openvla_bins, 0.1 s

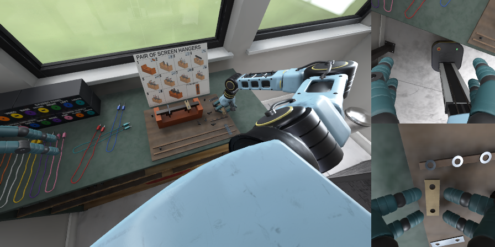R 233 -81 778, 0 52 85, -98 15 -9, 25, tips 19 -21 109, 19 20 109, -19 21 109, -19 -21 109. L -343 78 247, 0 52 85, 81 -50 31, 112, tips 19 66 131, 19 -66 131, -19 -66 131, -19 66 131. Base. Head -36 58. Camera 631, 0 -52 -85

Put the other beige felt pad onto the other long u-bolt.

128 128 128 128 128 128 59 128 128 128 128 128 128 128 128 128 128 128 128 128 128 128 128 128 128 255 128 128 128 128 128 128 128 128 128 128 128 128 128 128 128 128 128
